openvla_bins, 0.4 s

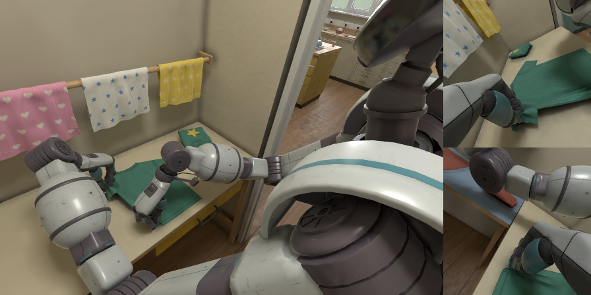R -238 256 759, -11 78 61, -69 38 -61, 0, tips 22 50 154, 30 65 155, 4 57 153. L -432 133 822, -11 76 64, -34 57 -74, 0, tips 23 -49 154, 31 -66 155, 11 -63 156. Base. Camera 1526, 12 -78 -61

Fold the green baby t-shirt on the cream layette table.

132 123 129 133 132 124 0 128 128 128 128 128 128 128 128 128 146 108 135 126 144 142 0 128 128 128 128 128 128 128 128 128 128 128 128
